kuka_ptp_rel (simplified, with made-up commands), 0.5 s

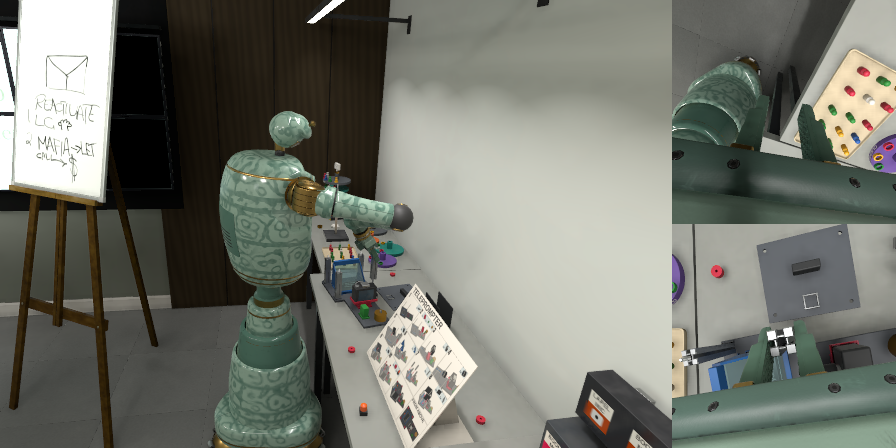R joints 85 32 -111 123 69 -99 -38, 427 -130 180, 49 -8 -87, -17 -99 0, 22. L joints 13 66 -18 126 107 -121 -19, 333 357 197, -1 0 -100, 98 -18 -1, 32. Torso joints 383. Base. Camera -553 -1434 919, 48 81 -35, 87 -50 4

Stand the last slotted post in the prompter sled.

R: PTP_REL {A1 -5.44, A2 -2.05, A3 -3.36, A4 -6.29, A5 -8.69, A6 5.54, A7 -0.74}
R: GRIP(0.0)
